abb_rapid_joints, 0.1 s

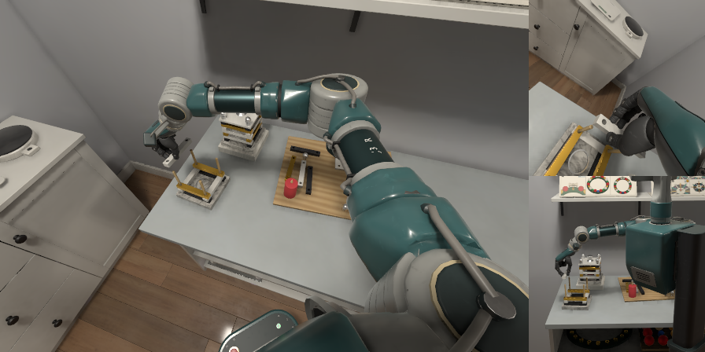R joints 82 27 -90 83 74 -52 15, 628 20 186, -1 -6 -100, 71 70 -5, 13, tips 14 32 125, 21 61 126, 3 60 127, -10 40 66, -21 39 60. Torso joints 758. Base. Head -26 54. Camera 121 -35 670, 53 -26 -81, -44 -90 0
MoveAbsJ [82.4,27.5,-90.5,83.3,73.5,-52.1,14.6], vmax, fine, tool0;
g_MoveTo 12.9;
Set_thumb [14.4,32.5,124.6];
Set_index [20.9,60.6,125.9];
Set_middle [2.9,60.1,127.1];
Set_ring [-9.7,40.0,65.9];
Set_little [-21.2,38.8,60.0];
Set_torso [757.7];
Set_base [0.0,0.0,0.0];
Set_head [-26.3,53.6];

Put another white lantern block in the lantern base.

MoveAbsJ [81.6,28.3,-91.2,85.4,69.2,-50.3,17.8], vmax, fine, tool0;
g_MoveTo 0.5;
Set_thumb [15.5,48.4,119.9];
Set_index [20.4,51.2,122.9];
Set_middle [3.7,52.1,124.0];
Set_ring [-10.1,40.1,65.9];
Set_little [-20.9,38.8,60.2];
Set_base [0.1,0.1,0.0];
